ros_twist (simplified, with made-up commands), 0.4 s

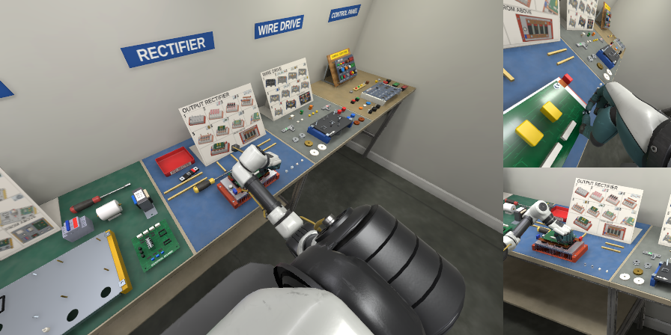R 421 -443 83, 1 -8 -100, 24 -97 8, 1, tips 17 34 106, 18 57 108, 7 43 71, -10 40 63, -21 39 56. Base. Head -39 48. Camera 53 -54 698, 52 -42 -75, -63 -77 0

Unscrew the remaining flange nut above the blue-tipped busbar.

twist: {linear: {x: 0.003, y: -0.005, z: -0.001}, angular: {x: 0.02, y: -0.02, z: 2.05}}
gripper: {position: 0.000}
thumb: {thumb_x: 0.000, thumb_y: 0.000, thumb_z: 0.000}
index: {index_x: 0.000, index_y: 0.000, index_z: 0.000}
middle: {middle_x: 0.000, middle_y: 0.000, middle_z: -0.007}
ring: {ring_x: 0.000, ring_y: -0.001, ring_z: -0.007}
little: {little_x: 0.000, little_y: 0.004, little_z: -0.005}
cmd_vel: {linear: {x: 0.000, y: 0.000}, angular: {z: 0.000}}
head: {pan: 0.00, tilt: 0.00}
